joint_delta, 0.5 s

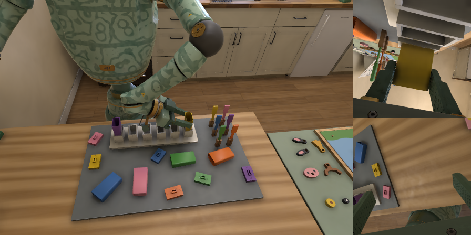R joints 26 38 0 122 118 -138 90, 427 -278 246, 30 37 -88, 0 -92 -39, 110. L joints 85 24 -131 101 129 -142 59, 344 318 94, -10 87 -48, -99 -11 0, 46. Torso joints 425. Base. Camera 850 251 626, -69 4 -72, 1 100 4

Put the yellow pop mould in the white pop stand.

R500500500499500500499500 L497493496492501501502495
